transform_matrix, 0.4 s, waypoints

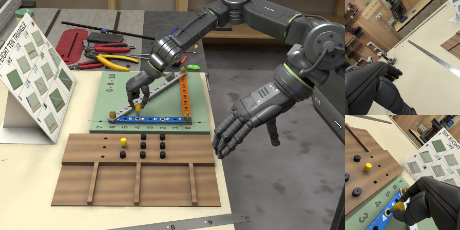R 586 -317 86, 0 0 -100, 100 3 0, 7, tips 13 25 104, 13 50 106, 6 38 53, -8 35 48, -18 33 44. L 471 318 394, 0 0 -100, -100 0 0, 81, tips 13 10 103, 18 -89 104, 3 -90 105, -11 -90 102, -24 -88 86. Base. Camera 710 879 829, -16 -82 -54, -98 17 3
right matrix: -0.033 0.999 0.001 0.586 0.999 0.033 0.002 -0.317 0.002 0.001 -1.000 0.086; gripper: 0.007; thumb: 0.013 0.025 0.104; index: 0.013 0.050 0.106; middle: 0.006 0.038 0.053; ring: -0.008 0.035 0.048; little: -0.018 0.033 0.044
left matrix: 0.000 -1.000 -0.002 0.471 -1.000 0.000 -0.002 0.318 0.002 0.002 -1.000 0.394; gripper: 0.081; thumb: 0.013 0.010 0.103; index: 0.018 -0.089 0.104; middle: 0.003 -0.090 0.105; ring: -0.011 -0.090 0.102; little: -0.024 -0.088 0.086
base: 0.000 0.000 0.000

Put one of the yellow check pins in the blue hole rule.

right matrix: -0.037 0.999 -0.001 0.585 0.999 0.037 0.000 -0.319 0.000 -0.001 -1.000 0.084; gripper: 0.000; thumb: 0.014 0.037 0.100; index: 0.015 0.038 0.101; little: -0.018 0.035 0.043
left matrix: 0.000 -1.000 -0.001 0.471 -1.000 0.000 -0.001 0.318 0.001 0.001 -1.000 0.393
base: 0.000 0.000 0.001
